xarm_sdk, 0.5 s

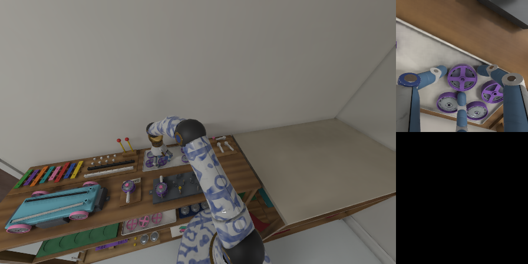R 564 240 802, -1 1 -100, 9 100 1, 62, tips 0 -39 147, 34 19 147, -34 19 147. Base. Camera 22 133 1485, 73 -17 -66, -22 -98 0
arm.set_servo_cartesian([564.1, 240.0, 801.8, 179.3, -0.7, 174.7])
arm.set_gripper_position(372)
arm.move_thumb(0.0, -38.7, 146.9)
arm.move_index(34.0, 19.5, 146.8)
arm.move_middle(-34.3, 19.4, 146.8)
base.move(0.0, 0.0, 0.0)

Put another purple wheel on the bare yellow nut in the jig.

arm.set_servo_cartesian([564.4, 239.5, 799.0, 179.3, -0.7, 174.7])
arm.set_gripper_position(216)
arm.move_thumb(0.0, -26.6, 144.8)
arm.move_index(22.5, 12.2, 144.1)
arm.move_middle(-22.5, 13.1, 144.2)
base.move(0.1, 0.1, 0.0)
